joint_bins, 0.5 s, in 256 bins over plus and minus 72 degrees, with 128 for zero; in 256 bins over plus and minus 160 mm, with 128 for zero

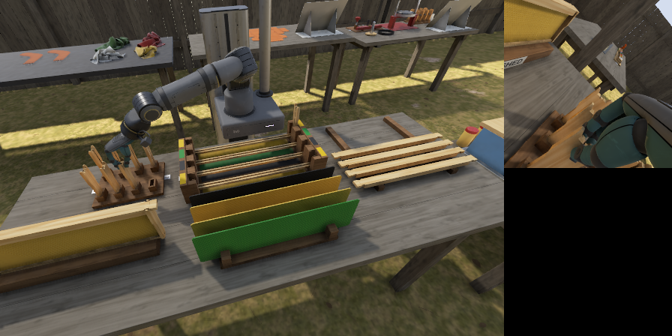R joints -2 59 -74 85 39 36 26, 413 -444 136, 0 -14 -99, 0 -99 14, 5, tips 12 32 105, 18 50 107, 3 49 107. Torso joints 484. Base. Camera 1029 -165 613, -71 16 -69, 24 97 -3

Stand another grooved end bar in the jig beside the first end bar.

105 117 109 138 120 140 130 0 128 128 128 128 128 128 128 128 128 128 128 128 128
